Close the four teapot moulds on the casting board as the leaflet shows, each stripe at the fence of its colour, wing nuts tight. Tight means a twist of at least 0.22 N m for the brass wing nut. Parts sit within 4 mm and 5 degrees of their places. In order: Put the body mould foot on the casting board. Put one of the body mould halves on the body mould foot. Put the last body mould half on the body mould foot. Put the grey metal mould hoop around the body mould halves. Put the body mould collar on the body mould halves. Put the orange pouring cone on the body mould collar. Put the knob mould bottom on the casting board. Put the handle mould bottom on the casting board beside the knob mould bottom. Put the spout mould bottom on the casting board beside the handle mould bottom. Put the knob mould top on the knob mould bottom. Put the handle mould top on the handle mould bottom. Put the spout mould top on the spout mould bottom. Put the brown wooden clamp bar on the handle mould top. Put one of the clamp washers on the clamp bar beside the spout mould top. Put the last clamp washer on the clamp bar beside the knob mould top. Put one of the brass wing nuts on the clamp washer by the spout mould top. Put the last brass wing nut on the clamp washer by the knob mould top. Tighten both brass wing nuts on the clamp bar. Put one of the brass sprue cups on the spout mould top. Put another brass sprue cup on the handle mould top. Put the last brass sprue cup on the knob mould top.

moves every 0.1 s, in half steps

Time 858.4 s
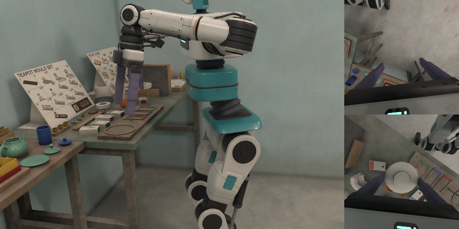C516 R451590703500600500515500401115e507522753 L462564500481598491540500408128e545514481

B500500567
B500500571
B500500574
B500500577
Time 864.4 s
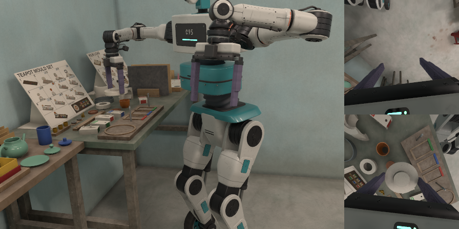C516 R425590681500600499558500418115e453523751 L525564504487598484577500436128e607514524

B500500479
R499498497 L503500499 B500500489
hold
hold
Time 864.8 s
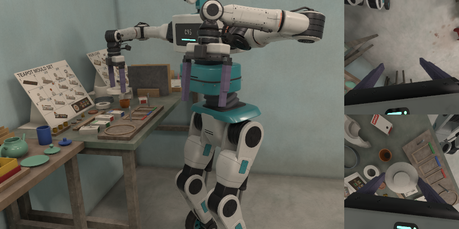C516 R426590686500600500555500416115e457523755 L519564505486598484574500433128e602514521

hold
R500500500
hold
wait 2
R500488500
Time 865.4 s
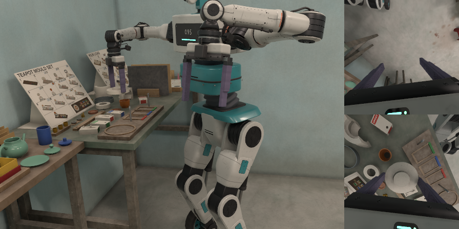C516 R426590686500600500555500416115e457523754 L519564505486598484574500433128e602514521

R501478496
R504472478
R506474455
R508486428500502500500
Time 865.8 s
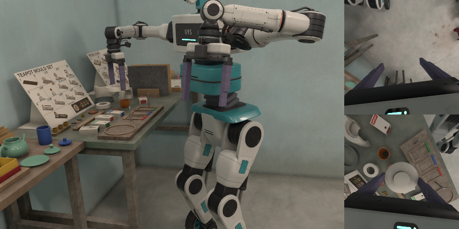C516 R427585681500600500555500416115e453521751 L519564505486598484574500433128e602514521

R511500408
R515508399500502500500
R515510399e438474415
R515508399498504499500e446476411
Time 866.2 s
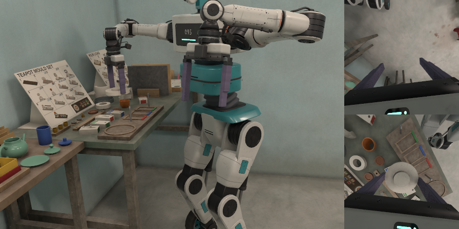C516 R430586660500600501553501415115e439515734 L519564505486598484574500433128e602514521

R513506398e453482405
R513508398e459486399
R513508398497502501500
R515508399
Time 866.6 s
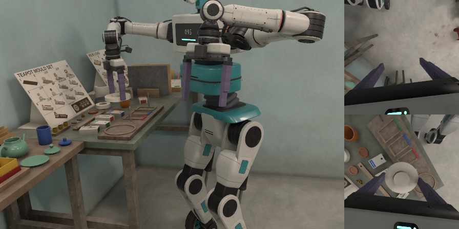C516 R433588638500600500551500414115e429512712 L519564505486598484574500433128e602514521

R513510398497502501500
R512516400500502500500
R513524404500502500500
R512538412497502501500e502514409
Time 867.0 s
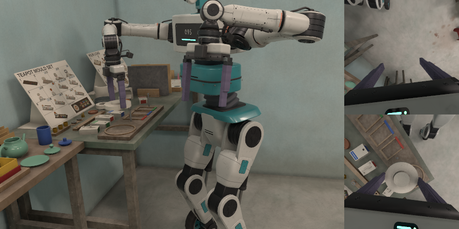C516 R436592616500600501550501413115e427513689 L519564505486598484574500433128e602514521

R507550424497502501500
R505558448
R502560471
R498548489
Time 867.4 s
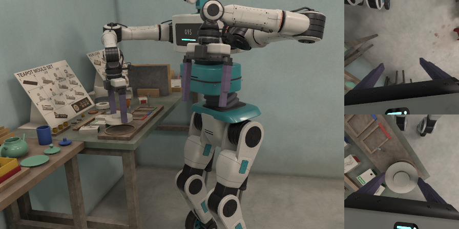C516 R438604604500600500549500413115e428519676 L519564505486598484574500433128e602514521

R498530499
R499514502
R499504502
hold
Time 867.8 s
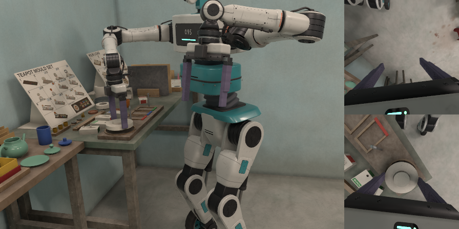C516 R437609603500600500549500413115e428522675 L519564505486598484574500433128e602514521

hold
R500504500
R503508499
R503514499
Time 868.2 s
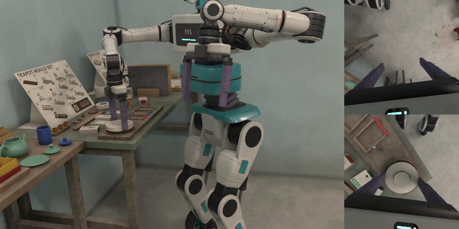C516 R438610603500600500549500413115e428522675 L519564505486598484574500433128e602514521

R500518500
R500516500
R502512501
R502506501
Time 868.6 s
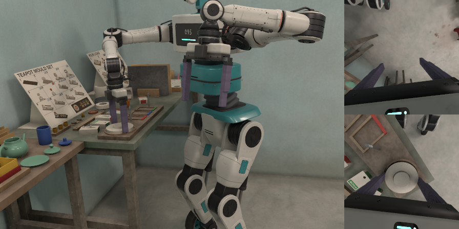C516 R438613603500600500549500413115e428524675 L519564505486598484574500433128e602514521

hold
hold
R500502500500500500512
hold
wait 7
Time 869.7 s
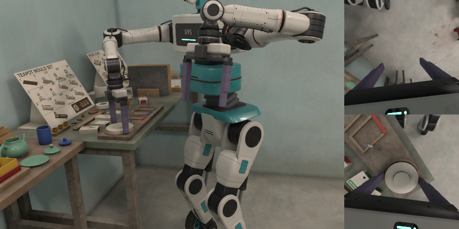C516 R438614603500600500549500413127e428524675 L519564505486598484574500433128e602514521

hold
R500500500
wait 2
R500488500
R499474502500502500500
R498456510500506500500
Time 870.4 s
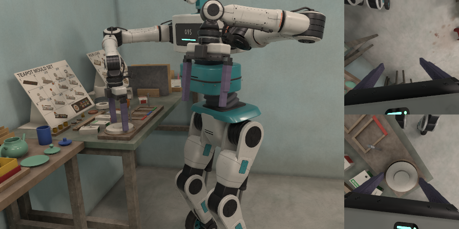C516 R438610604500600500548500412127e428523675 L519564505486598484574500433128e602514521

R497444525500512500460
R494448551500526500460
R492460578500538500460e492470583
R489474596501546498460e497474599
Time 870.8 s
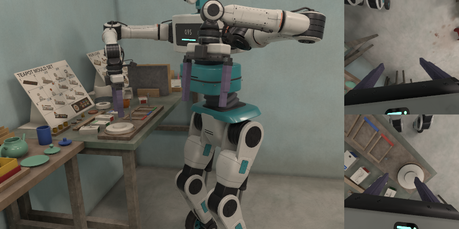C516 R436600617499600499528499404087e426517687 L519564505486598484574500433128e602514521

R489486603501550498460
R490490605501550498463
R488490605503550499500
R488490605503550499500
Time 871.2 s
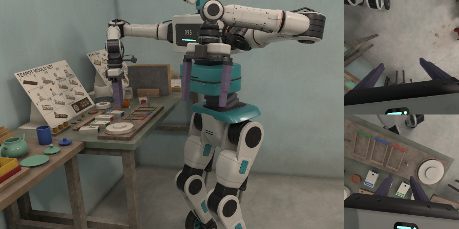C516 R434597639500600499490499401050e429515711 L519564505486598484574500433128e602514521

R488490605501550498500
R488492606501550498500
R488492605503550499500
R489490603502550501500
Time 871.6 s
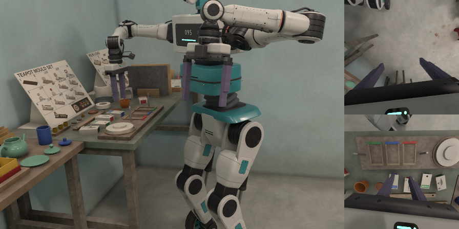C516 R431595662500600499453499412050e438518734 L519564505486598484574500433128e602514521

R490490605502550501500
R490490605503550499500
R488490605503550499500
R486490604503550499500
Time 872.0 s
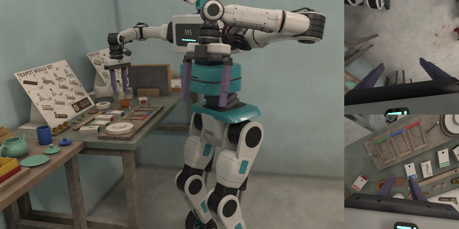C516 R429593685500600499424500436050e455523753 L519564505486598484574500433128e602514521

R486490604502552501500
R488490605502550501500
R488490605503550499500e579530539
R488490605501550498500e571532527
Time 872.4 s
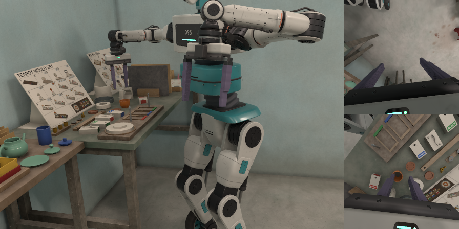C516 R426590708500600499405500469050e474528764 L519564505486598484574500433128e602514521

R489490603500550500500e567524521
R488490605502550501500e558516516
R488490605503550499500e546518509
R486492604503550499500e538508508
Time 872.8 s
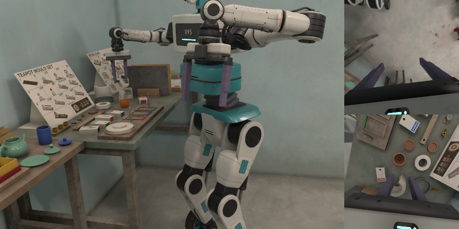C516 R423588731500600499400500507050e487533767 L519564505486598484574500433128e602514521

R487494602502550501500e531488508
R491498593502546501500
R492502578502538501500
R492512548502522501500
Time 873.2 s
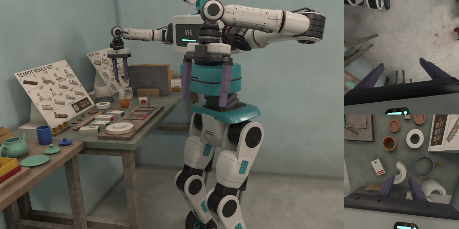C516 R421588750500600499407500538050e493532769 L519564505486598484574500433128e602514521

R497518520502510501500
R499512504
R500504500
hold
hold
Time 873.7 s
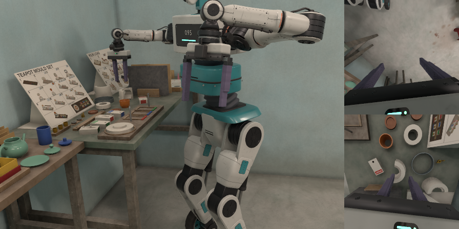C516 R421590751500600500408500540050e494532769 L519564505486598484574500433128e602514521

R500512500
R498528499500498500500
R498544499e501506498
R498554499503498499500e494506498
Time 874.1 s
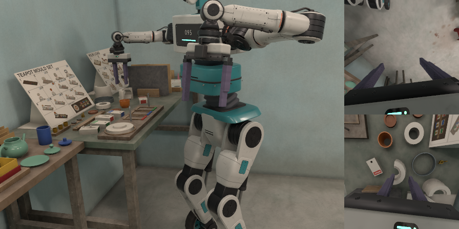C516 R421596751500600500408500539050e494532769 L519564505486598484574500433128e602514521

R498554499e498504499
R500550500
R500538500
R500530500
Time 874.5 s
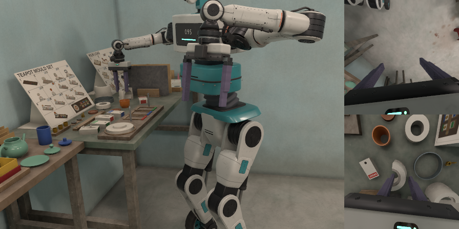C516 R421607751501600501408500539050e493533769 L519564505486598484574500433128e602514521

R500516500
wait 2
R500500500500500500460
R500500500500500500460
R500500500500500500460
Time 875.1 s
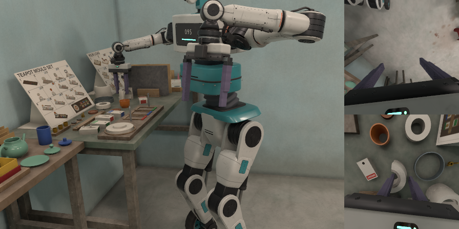C516 R421609751500600501408500539050e493532769 L519564505486598484574500433128e602514521

hold
hold
R500500500498500499470
hold
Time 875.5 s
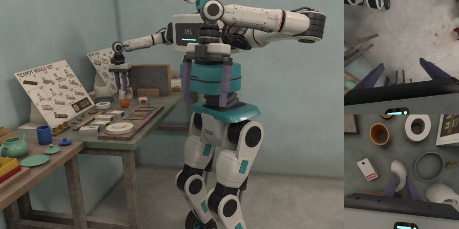C516 R421609751500600501408500539030e493532769 L519564505486598484574500433128e602514521

hold
R501488498
R501472498
R501444498e506504500
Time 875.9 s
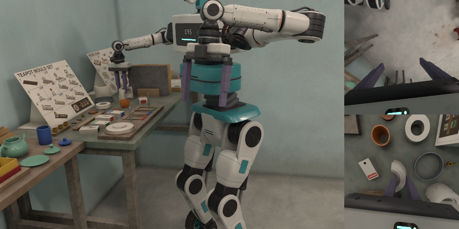C516 R421606750501600500408500539030e493532769 L519564505486598484574500433128e602514521

R502424490500496500500e500502500
R503424463500488500500e494498500
R506436434500480500500
R505458412500472500500
